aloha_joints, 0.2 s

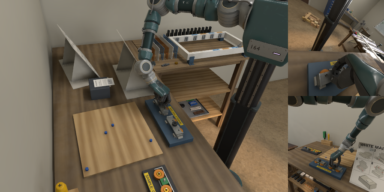R joints 51 87 -104 103 124 -49 -123, 221 -347 60, -2 1 -100, -31 95 1, 14, tips 19 33 123, 23 59 124, 6 65 125, -10 43 56, -22 42 51. Torso joints 883. Base. Camera 968 119 754, -63 -49 -60, -64 77 4
[0.893, 1.521, -1.823, 1.791, 2.166, -0.861, -2.138, 0.15, 0.019, 0.033, 0.123, 0.023, 0.059, 0.124, 0.006, 0.065, 0.125, -0.010, 0.043, 0.056, -0.022, 0.042, 0.051, 0.883, 0.000, 0.000, 0.000]

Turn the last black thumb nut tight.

[0.895, 1.521, -1.820, 1.793, 2.163, -0.856, -2.135, 0.00, 0.019, 0.037, 0.122, 0.023, 0.058, 0.124, 0.006, 0.060, 0.123, -0.010, 0.042, 0.056, -0.021, 0.041, 0.051, 0.883, 0.000, 0.000, 0.001]
